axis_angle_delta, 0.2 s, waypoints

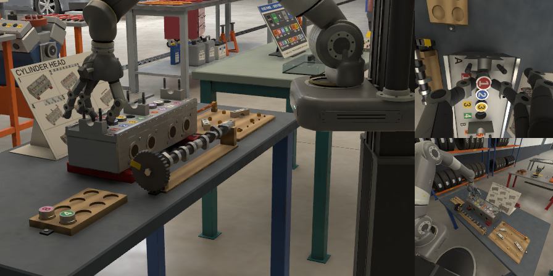R 674 -52 169, 7 -2 -100, 90 -43 8, 27, tips 0 -27 175, 30 94 176, 0 24 177, -30 94 176. Base. Camera 327 1646 614, 3 -96 -29, -100 -3 -1

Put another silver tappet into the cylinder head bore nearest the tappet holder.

position: -0.1 0.0 -0.7; rotation: 0.11 0.98 0.19 0.1; gripper: 1.2; thumb: 0.0 3.5 -1.7; index: 0.0 0.0 0.0; middle: 0.0 -5.1 -3.1; ring: 0.0 0.0 0.0
base: 0.0 0.0 0.0
